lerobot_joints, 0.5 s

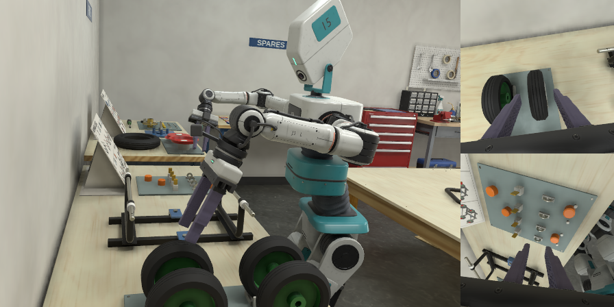R joints 102 69 -101 91 125 -74 -91, 483 -287 158, 8 56 -82, -94 -23 -25, 34. L joints 108 81 -98 68 90 -75 -2, 501 659 184, 41 9 -91, 21 -98 0, 70. Torso joints 352. Base. Camera 494 1461 533, -8 -97 -22, -99 7 8
{"right_j1.pos": 101.5, "right_j2.pos": 69.3, "right_j3.pos": -100.7, "right_j4.pos": 91.2, "right_j5.pos": 125.1, "right_j6.pos": -73.7, "right_j7.pos": -91.0, "right_grip.pos": 26, "left_j1.pos": 108.3, "left_j2.pos": 81.4, "left_j3.pos": -98.2, "left_j4.pos": 67.5, "left_j5.pos": 89.6, "left_j6.pos": -75.4, "left_j7.pos": -2.2, "left_grip.pos": 55, "t1.pos": 351.7, "forward.pos": 0.0, "left.pos": 0.0, "turn_left.pos": 0.0}

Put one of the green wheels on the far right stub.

{"right_j1.pos": 101.5, "right_j2.pos": 69.3, "right_j3.pos": -100.8, "right_j4.pos": 91.2, "right_j5.pos": 125.1, "right_j6.pos": -73.7, "right_j7.pos": -91.0, "right_grip.pos": 26, "left_j1.pos": 101.1, "left_j2.pos": 82.5, "left_j3.pos": -100.1, "left_j4.pos": 68.5, "left_j5.pos": 92.0, "left_j6.pos": -66.6, "left_j7.pos": -2.4, "left_grip.pos": 55, "t1.pos": 351.7, "forward.pos": 0.3, "left.pos": -0.1, "turn_left.pos": 0.0}
